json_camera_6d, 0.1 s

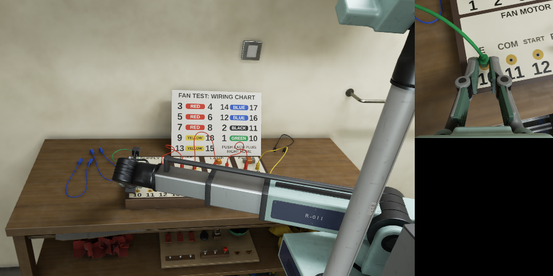R -254 165 1290, -5 28 96, 100 9 3, 14. Base. Camera 884, 9 -87 -49
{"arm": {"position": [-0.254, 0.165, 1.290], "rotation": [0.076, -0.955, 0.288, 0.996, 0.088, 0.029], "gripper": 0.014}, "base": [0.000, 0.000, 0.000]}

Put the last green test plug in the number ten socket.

{"arm": {"position": [-0.255, 0.173, 1.294], "rotation": [0.076, -0.954, 0.289, 0.996, 0.088, 0.029], "gripper": 0.000}, "base": [0.000, 0.000, 0.000]}
